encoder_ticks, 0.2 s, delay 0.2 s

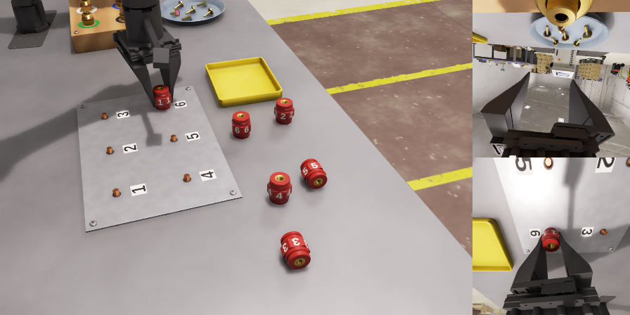R joints 45 27 94 59 90 -65, 344 -73 21, -1 0 -100, -94 -34 0, 27. L joints -1 -39 155 1 86 -6, 358 296 106, 89 -6 -46, 10 99 7, 75. Camera 395 -759 435, 8 78 -63, 99 -12 -2
2556,2355,3118,2721,3067,1306,27,2041,1609,3807,2064,3025,1975,75

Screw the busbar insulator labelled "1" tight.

2508,2416,3024,2750,3068,1836,24,2041,1609,3807,2064,3025,1975,75
